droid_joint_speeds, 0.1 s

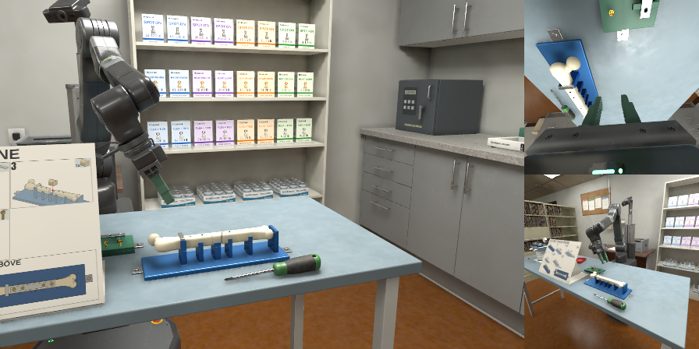R joints -14 36 69 28 70 -84, 601 174 978, 1 46 -89, -100 2 0, 34. Torso joints 392. Base. Camera 1522 51 1227, -91 35 -21, 36 93 1

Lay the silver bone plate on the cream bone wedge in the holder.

[0.25, -0.33, 0.49, -0.08, -0.02, -0.24, 0.66, 0.000, 0.000, 0.000, 0.00]
